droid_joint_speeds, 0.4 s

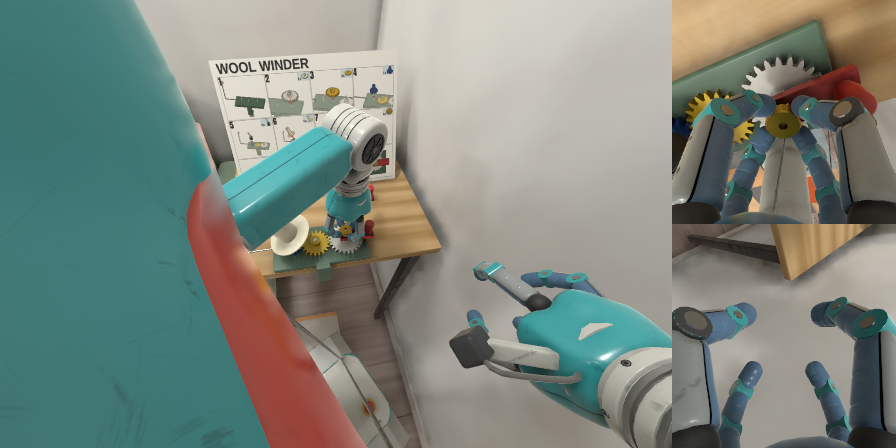R joints -4 2 -45 119 0 -74 43, 315 11 954, 46 46 -76, 88 -12 46, 56, tips 0 -35 123, 34 0 123, 0 34 123, -34 0 123. L joints -7 -10 3 104 -10 -96 169, 296 264 817, -1 1 -100, 100 -6 -1, 22, tips 0 17 124, 17 0 124, 0 -19 124, -18 0 124. Torso joints 616. Base. Head 54 54. Camera 119 59 1206, 35 47 -81, 81 -59 0

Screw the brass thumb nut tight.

[0.00, 0.00, 0.00, 0.00, 0.00, 0.01, 0.00, 0.55, 0.000, 0.000, 0.000, 0.000, 0.000, 0.000, 0.000, 0.000, 0.000, 0.000, 0.000, 0.000, 0.00, 0.18, -0.15, -0.01, 0.16, -0.02, -0.78, 0.97, 0.000, -0.058, -0.057, -0.071, 0.000, -0.088, 0.000, 0.071, -0.088, 0.070, 0.000, -0.088, 0.002, 0.000, 0.000, 0.000, 0.00, 0.00]
